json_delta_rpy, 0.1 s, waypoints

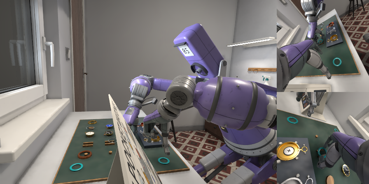R 559 64 803, 0 0 -100, 64 77 0, 21, tips 17 22 107, 17 70 108, 6 44 63, -10 42 56. L 501 240 861, 0 0 -100, -34 94 0, 55, tips 15 3 124, 15 -89 124, 6 -44 74, -10 -40 66. Base. Camera 675 716 1114, -21 -96 -15, -98 21 3

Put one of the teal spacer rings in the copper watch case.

{"right": {"position": {"x": -17.6, "y": -26.5, "z": 20.7}, "rotation": {"roll": 0.0, "pitch": -0.6, "yaw": 0.0}, "grip": 0.06, "thumb": {"thumb_x": 0.2, "thumb_y": 6.7, "thumb_z": -2.2}, "index": {"index_x": 0.7, "index_y": -7.0, "index_z": -2.8}, "middle": {"middle_x": 0.0, "middle_y": 1.0, "middle_z": -0.7}, "ring": {"ring_x": -0.5, "ring_y": 0.4, "ring_z": -0.4}}, "left": {"position": {"x": -0.1, "y": 0.0, "z": -0.1}, "grip": 0.46, "thumb": {"thumb_x": 0.0, "thumb_y": -6.6, "thumb_z": 0.3}, "index": {"index_x": 0.5, "index_y": 10.1, "index_z": -14.1}, "middle": {"middle_x": -0.1, "middle_y": 0.2, "middle_z": -0.4}, "ring": {"ring_x": 0.0, "ring_y": -0.3, "ring_z": -0.1}}, "base": {"forward": 0.1, "left": 0.5, "turn_left": 0.0}}
